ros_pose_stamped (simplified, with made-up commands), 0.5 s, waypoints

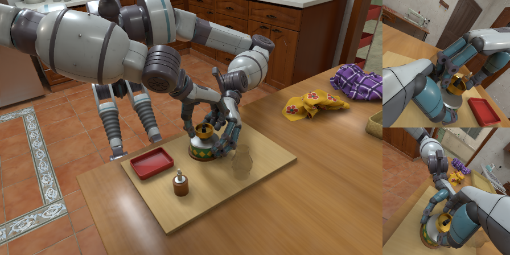R 661 142 921, -1 0 -100, -13 99 0, 59, tips 22 19 153, 34 98 155, 9 98 155. L 658 150 866, 17 -87 -47, -98 -19 -1, 84, tips 22 -7 153, 30 -111 155, 6 -111 155. Base. Camera 1278 -120 1388, -77 28 -57, 38 92 -7
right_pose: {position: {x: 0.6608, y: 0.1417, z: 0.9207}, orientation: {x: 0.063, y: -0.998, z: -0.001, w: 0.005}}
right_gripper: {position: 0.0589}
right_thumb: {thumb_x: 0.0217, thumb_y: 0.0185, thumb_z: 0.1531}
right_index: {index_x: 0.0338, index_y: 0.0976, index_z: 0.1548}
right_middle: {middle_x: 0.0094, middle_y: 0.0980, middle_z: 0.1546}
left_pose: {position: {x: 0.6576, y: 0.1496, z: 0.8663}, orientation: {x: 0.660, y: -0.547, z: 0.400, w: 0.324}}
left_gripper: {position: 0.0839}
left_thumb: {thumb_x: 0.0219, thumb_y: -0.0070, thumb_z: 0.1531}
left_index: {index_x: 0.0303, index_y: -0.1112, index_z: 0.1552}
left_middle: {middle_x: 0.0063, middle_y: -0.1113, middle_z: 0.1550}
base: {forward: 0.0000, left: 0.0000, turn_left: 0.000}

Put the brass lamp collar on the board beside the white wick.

right_pose: {position: {x: 0.6614, y: 0.1415, z: 0.9203}, orientation: {x: 0.064, y: -0.998, z: -0.004, w: 0.004}}
right_gripper: {position: 0.0484}
right_thumb: {thumb_x: 0.0217, thumb_y: 0.0235, thumb_z: 0.1531}
right_index: {index_x: 0.0338, index_y: 0.0925, index_z: 0.1548}
right_middle: {middle_x: 0.0093, middle_y: 0.0919, middle_z: 0.1546}
left_pose: {position: {x: 0.6575, y: 0.1493, z: 0.8653}, orientation: {x: 0.659, y: -0.548, z: 0.399, w: 0.325}}
left_gripper: {position: 0.0690}
left_thumb: {thumb_x: 0.0195, thumb_y: -0.0239, thumb_z: 0.1524}
left_index: {index_x: 0.0294, index_y: -0.1000, index_z: 0.1551}
left_middle: {middle_x: 0.0062, middle_y: -0.1037, middle_z: 0.1540}
base: {forward: 0.0000, left: -0.0001, turn_left: 0.000}
